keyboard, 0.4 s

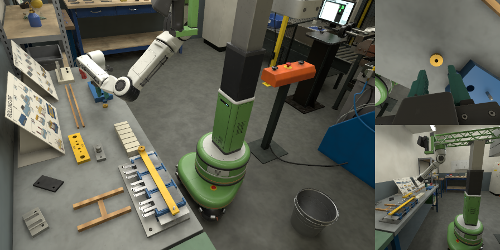R -450 759 1243, 1 100 0, -95 1 31, 37. Base. Camera 841, 3 61 79, 100 -5 0

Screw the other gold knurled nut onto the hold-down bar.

> a1 f6 w2
